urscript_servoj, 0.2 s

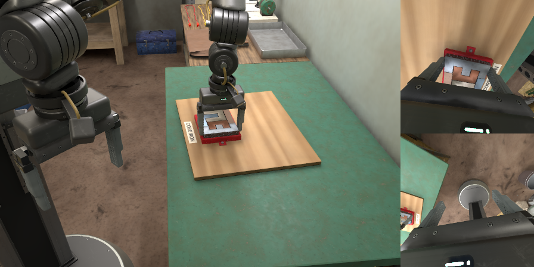R joints 138 -9 -131 103 -32 37 -157, 457 8 253, 0 0 -100, 0 -100 0, 110. L joints -47 121 4 127 -39 -7 -79, 336 471 46, 0 0 -100, -60 -80 0, 97. Torso joints 734. Base. Camera 839 -145 599, -56 59 -58, 73 68 -1
servoj([2.4120, -0.1512, -2.2898, 1.8025, -0.5624, 0.6404, -2.7347]) # right
rq_move(0) # right
servoj([-0.8206, 2.1203, 0.0718, 2.2089, -0.6887, -0.1227, -1.3743]) # left
rq_move(30) # left
set_torso([0.734])
set_base([0.000, 0.000, 0.0000])

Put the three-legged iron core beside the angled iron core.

servoj([-0.8247, 2.1217, 0.0743, 2.2086, -0.6874, -0.1233, -1.3728]) # left
rq_move(0) # left
set_base([0.000, 0.000, 0.0003])
